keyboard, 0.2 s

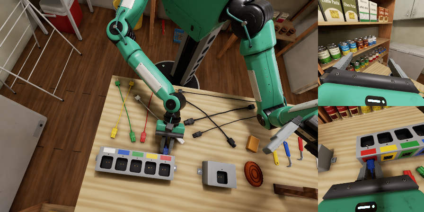R 99 650 57, -9 63 -77, -99 1 12, 21. L 261 237 -21, -80 7 -59, -57 21 80, 110. Camera 688, 10 93 36, 99 -11 0

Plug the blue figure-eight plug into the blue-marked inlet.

R> d1 w15 x21
